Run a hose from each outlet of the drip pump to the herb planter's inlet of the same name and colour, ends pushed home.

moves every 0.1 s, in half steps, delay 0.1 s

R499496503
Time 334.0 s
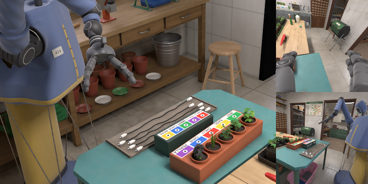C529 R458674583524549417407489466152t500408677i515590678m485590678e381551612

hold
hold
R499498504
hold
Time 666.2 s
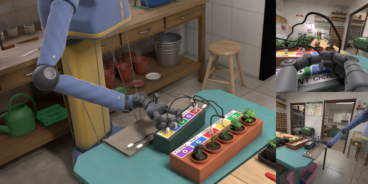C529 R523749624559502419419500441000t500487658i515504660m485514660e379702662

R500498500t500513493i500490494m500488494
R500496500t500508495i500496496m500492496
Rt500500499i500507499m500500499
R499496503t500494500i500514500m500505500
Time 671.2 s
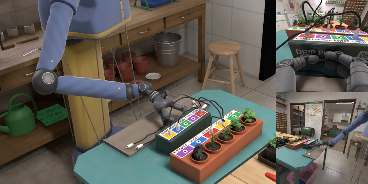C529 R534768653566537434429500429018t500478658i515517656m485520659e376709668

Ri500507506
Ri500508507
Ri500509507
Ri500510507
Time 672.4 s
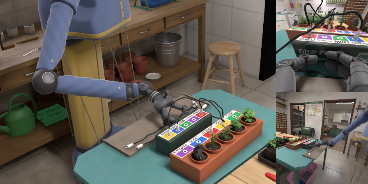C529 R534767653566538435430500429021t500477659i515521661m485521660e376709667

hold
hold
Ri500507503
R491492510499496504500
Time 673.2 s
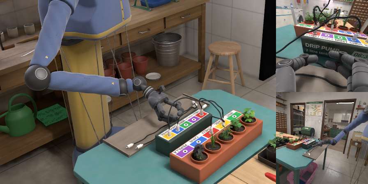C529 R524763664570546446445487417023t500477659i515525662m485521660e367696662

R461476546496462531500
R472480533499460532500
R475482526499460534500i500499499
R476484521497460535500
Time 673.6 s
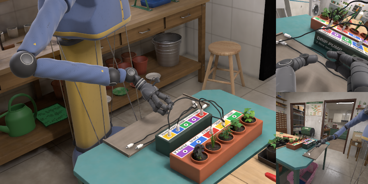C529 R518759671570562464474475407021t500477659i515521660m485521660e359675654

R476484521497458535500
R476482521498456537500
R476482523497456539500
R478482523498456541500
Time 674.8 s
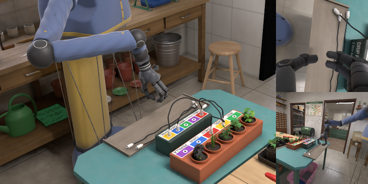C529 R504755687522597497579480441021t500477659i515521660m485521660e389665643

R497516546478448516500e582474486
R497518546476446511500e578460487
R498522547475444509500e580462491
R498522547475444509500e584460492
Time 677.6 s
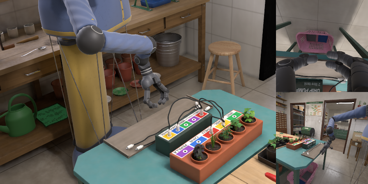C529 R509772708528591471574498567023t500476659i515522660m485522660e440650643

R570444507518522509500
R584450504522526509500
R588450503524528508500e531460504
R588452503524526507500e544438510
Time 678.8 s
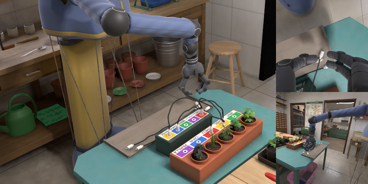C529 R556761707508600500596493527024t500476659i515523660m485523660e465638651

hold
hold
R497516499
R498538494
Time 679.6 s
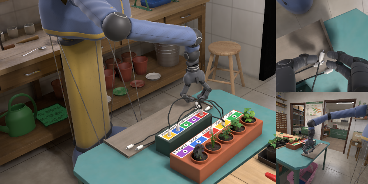C529 R556772705508600500596492526024t500476659i515523660m485523660e465644652

R499516503
R501514502
R501508502500500500500
hold
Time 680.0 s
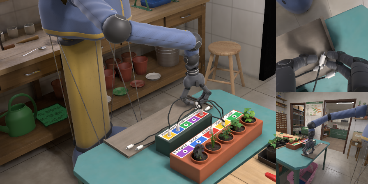C529 R556775705509600500596492526024t500476659i515523660m485523660e465646652

hold
hold
R499498503500498500500
R500498500t500504500i500496500m500496500
Rt500505500i500495500m500495500
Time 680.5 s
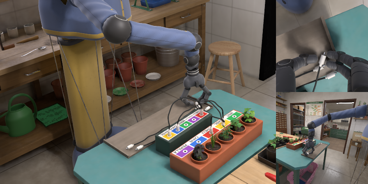C529 R556775705509600500596492527023t500477659i515522660m485522660e465646652

Rt500505500i500495500m500495500
Rt500503500i500495500m500495500
Rt500503500i500495500m500495500
Ri500495500m500495500
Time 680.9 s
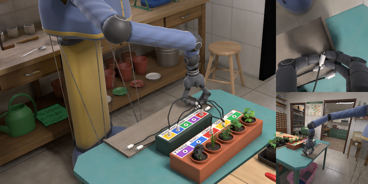C529 R556775704509600500596492527011t500482659i515516660m485516660e465646652

Rt500503500i500495500m500495500
Rt500499500i500500499m500498500
Rt500502499i500499499m500498499
Rt500504497i500497498m500497498
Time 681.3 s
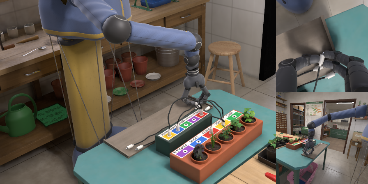C529 R556775705509600500596492527009t500482659i515514660m485513661e465646652

R499496503t500507495i500495497m500495496
R499490503t500505497i500496498m500496497
R501484502t500505498i500495499m500495498
R501478502i500497500
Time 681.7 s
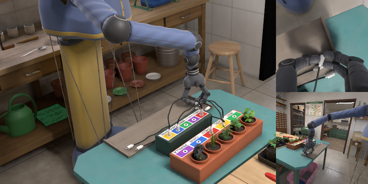C529 R556774704509600500596492527005t500484658i515510658m485513659e465645652

R499472503t500505498
R499470503t500506497m500494497
R501472502
R499482503
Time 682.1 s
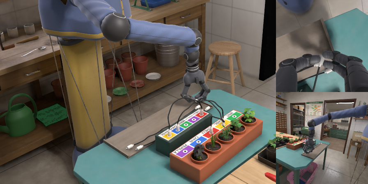C529 R556768704509600500596492527004t500485658i515509658m485513660e464642651

R499492504
hold
hold
hold
hold
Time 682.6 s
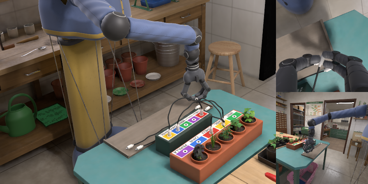C529 R556768705508600500596492527003t500485658i515509658m485513660e464642651

R479474518498498501500e491482493
R453456529497496499500e476472485
R424464518492492496500i500499501m500492497e454478478
R402486499489486498500t500507496m500492496
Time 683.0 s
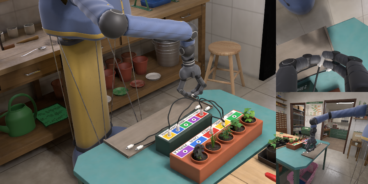C529 R547762708510599497595491530003t500485658i515509659m485513660e459638648

R393498487487484498500i500498500m500491495
R393502485484484497500i500499500m500492496
R393502485484484497500t500506497i500501501e426498477
R393502485484484497500e422496477
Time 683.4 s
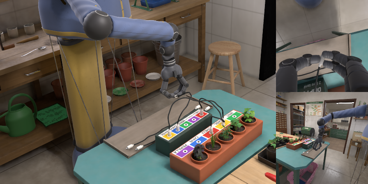C529 R523762704514598488590493542003t500485659i515509659m485513660e443637642

R393502485484484497500e416502479
R393502485485482499500t500506496e410506479
R393502485487482498500e401506484
R393502485486484496500e393506487
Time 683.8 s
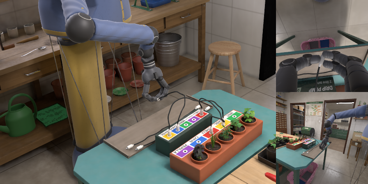C529 R497763699519596479583496556003t500485659i515510659m485513660e424637638

R394506482484486497500
R400514480484486497500
R417532476489488498500
R435548472493492498500i500499500
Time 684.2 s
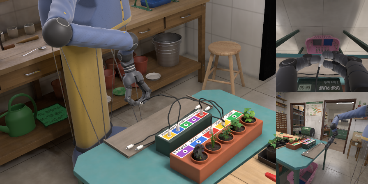C529 R479767695523593472577499563004t500485659i515510659m485513660e400641637

R457560469t500507496e400518512
R472566470t500508495i500498500m500491495
R480568469m500490495
R482564472t500506496i500499500m500492496
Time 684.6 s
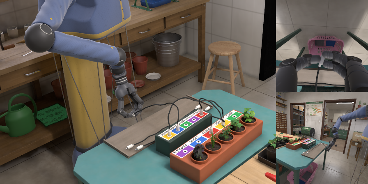C529 R472782688523593471576501564003t500485659i515509659m485513660e385646639

R488542485t500502499i500501500m500497499
R495522498t500499500m500501500
R498512505t500498500i500503500m500502500
R498512507t500496500i500504500m500504500
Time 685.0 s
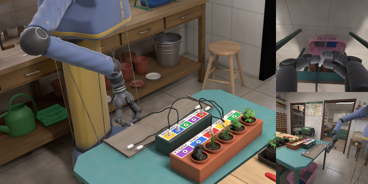C529 R470789686524593471576500565006t500484659i515510659m485514661e381648640

R498514507t500495500i500505500m500505500
R498518505t500488500i500514500m500511499e505506502
R498520505t500491500i500513501
R498522507m500507500
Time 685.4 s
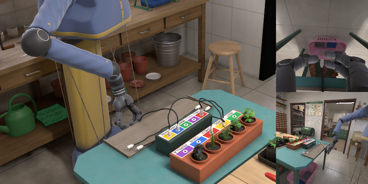C529 R469793686524593471576500564025t500474659i515521659m485523660e383650640

R496524508m500503500
R496520508
R498510505
hold
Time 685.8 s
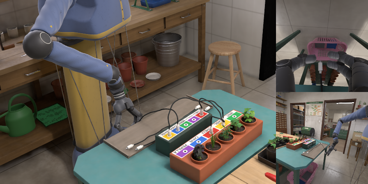C529 R469798687524593472576500564030t500472659i515525660m485526660e384653641

R499498503
hold
hold
hold
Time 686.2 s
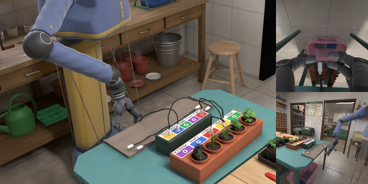C529 R469798687524593472576500565030t500472659i515525660m485526660e383653641

hold
hold
hold
hold
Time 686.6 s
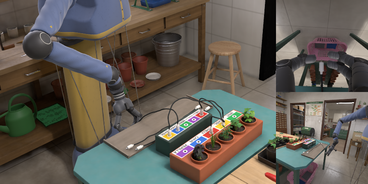C529 R469798687524593472576500565030t500472659i515525660m485526660e383653641

hold
hold
hold
hold
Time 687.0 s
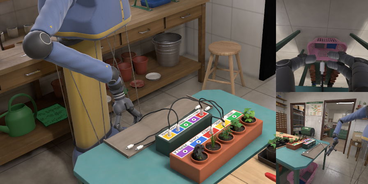C529 R469798687524593472576500565030t500472659i515525660m485526660e383653641

hold
hold
hold
hold
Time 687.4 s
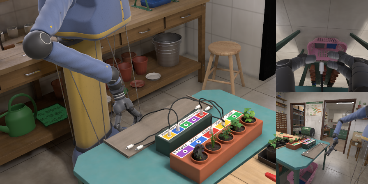C529 R469798687524593472576500565030t500472659i515525660m485526660e383653641

hold
hold
hold
hold
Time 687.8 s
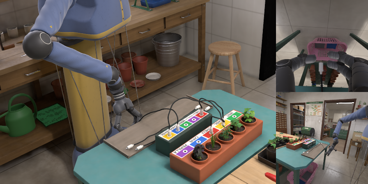C529 R469798687524593472576500565030t500472659i515525660m485526660e383653641

hold
R511492490499498498500
R522488477499498496500
R524486472501498496500
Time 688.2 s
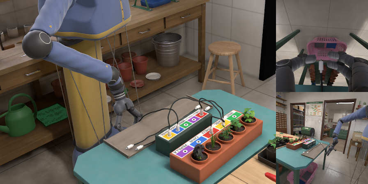C529 R471797684526592472576499565030t500472659i515525660m485526660e382652641

R524486472501496496500
R524486472501496496500e485484499
R521486476501498496500e491484499
R514490485
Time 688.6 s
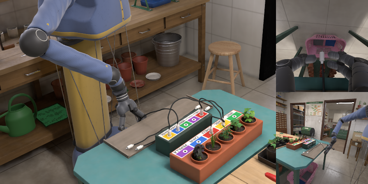C529 R476795678529592473574496567030t500472659i515525660m485526660e380649641

R505496496499500498500
hold
hold
R499498503503500503500
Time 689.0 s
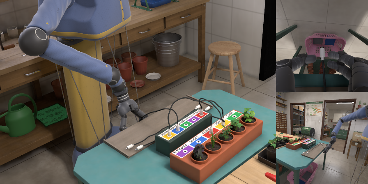C529 R477795677530592473574496567030t500472659i515525660m485526660e380649641

R501500502506500506500t500506500i500496500m500496500
Rt500507500i500495500m500495500
R501496502i500495500
Rt500504500i500495500m500495500
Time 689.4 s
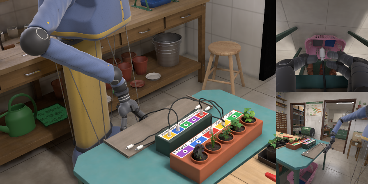C529 R477795677527593476574496567020t500479659i515521660m485522660e381648640

Ri500495500m500495500
Rt500502500i500495500m500495500
Rt500503499i500495500m500495500
Rt500504499i500495500m500495500
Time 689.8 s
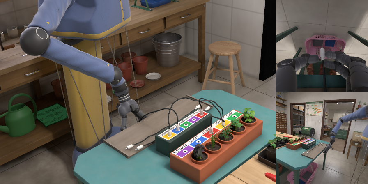C529 R477795677527593475574496567011t500482659i515515660m485516660e381648640

Rt500504500i500495500m500495500
Rt500499500i500500499m500495500
Ri500501499m500495500
Rm500495500
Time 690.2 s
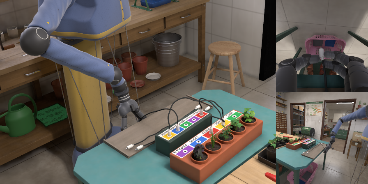C529 R477795677527593475574496567008t500482659i515514660m485511660e381648640

Rt500502499i500498500m500500499
Rt500505498i500496499m500500499
Rt500507497i500494498m500498498
Rt500506497
